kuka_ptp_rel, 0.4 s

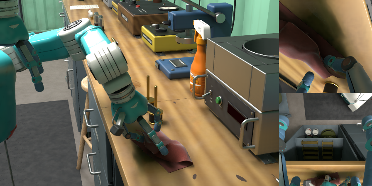R joints 136 39 -83 67 127 -106 -28, 455 -65 1086, 0 0 -100, 0 100 0, 126, tips 0 -73 123, 72 0 123, 0 72 123, -72 0 123. L joints 115 25 -90 47 -89 99 -77, 633 142 909, 19 36 -91, -45 -79 -41, 29, tips 0 7 123, 97 0 107, 0 -36 124, -89 0 112. Torso joints 251. Camera 1034 -528 1345, -48 79 -38, 85 52 -1

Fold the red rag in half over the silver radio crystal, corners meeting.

L: PTP_REL {A1 0.09, A2 1.09, A3 -0.59, A4 3.73, A5 -1.79, A6 -2.32, A7 -2.82}
L: GRIP(41.1)
L: SET_middle({middle_x 0.0, middle_y -7.2, middle_z -0.9})
L: SET_ring({ring_x -6.1, ring_y 0.0, ring_z -3.5})
